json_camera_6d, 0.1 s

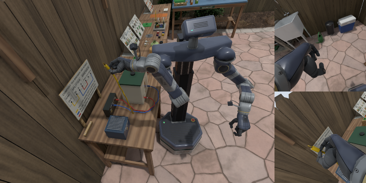R -148 -106 723, -87 48 11, -26 -64 73, 0, tips 17 36 107, 19 55 108, 7 45 62, -10 44 56, -22 42 51. L 630 261 944, -15 69 70, 0 -71 70, 14, tips 17 -26 107, 17 -68 107, 7 -43 74, -5 -39 67, -29 -38 58. Base. Camera 1868, -14 -70 -71
{"right": {"position": [-0.148, -0.106, 0.723], "rotation": [-0.419, -0.604, -0.678, -0.256, -0.638, 0.726], "gripper": 0.000, "thumb": [0.017, 0.036, 0.107], "index": [0.019, 0.055, 0.108], "middle": [0.007, 0.045, 0.062], "ring": [-0.010, 0.044, 0.056], "little": [-0.022, 0.042, 0.051]}, "left": {"position": [0.630, 0.261, 0.944], "rotation": [-0.988, -0.104, -0.112, -0.005, -0.713, 0.701], "gripper": 0.014, "thumb": [0.017, -0.026, 0.107], "index": [0.017, -0.068, 0.107], "middle": [0.007, -0.043, 0.074], "ring": [-0.005, -0.039, 0.067], "little": [-0.029, -0.038, 0.058]}, "base": [0.000, 0.000, 0.000]}

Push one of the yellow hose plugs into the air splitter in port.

{"right": {"position": [-0.148, -0.106, 0.723], "rotation": [-0.419, -0.604, -0.678, -0.256, -0.638, 0.726], "gripper": 0.000, "thumb": [0.021, 0.061, 0.090], "index": [0.024, 0.033, 0.091], "middle": [0.007, 0.045, 0.062], "ring": [-0.010, 0.044, 0.056], "little": [-0.021, 0.042, 0.051]}, "left": {"position": [0.630, 0.261, 0.944], "rotation": [-0.988, -0.104, -0.113, -0.005, -0.713, 0.701], "gripper": 0.014, "thumb": [0.017, -0.026, 0.107], "index": [0.017, -0.068, 0.107], "middle": [0.006, -0.043, 0.074], "ring": [-0.001, -0.040, 0.067], "little": [-0.031, -0.038, 0.060]}, "base": [0.000, 0.000, 0.000]}
